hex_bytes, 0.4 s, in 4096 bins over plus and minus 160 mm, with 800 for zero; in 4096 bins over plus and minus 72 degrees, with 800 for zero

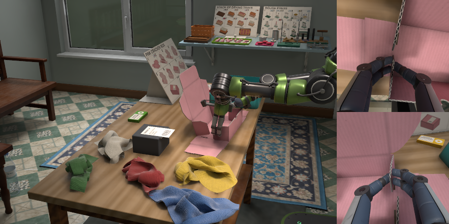R 226 630 1607, -78 53 33, 39 0 92, 0, tips 0 -9 145, 12 4 144, -12 4 145. L 186 648 1398, -12 99 5, 37 0 93, 0, tips 0 6 142, 12 -7 146, -12 -8 145. Base. Camera 1466, -1 37 93, 100 2 0

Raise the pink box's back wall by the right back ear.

7F280780680288E801FFF8008008008008008008008008008198047C9800800800FFF800800800800800800800800800800800800
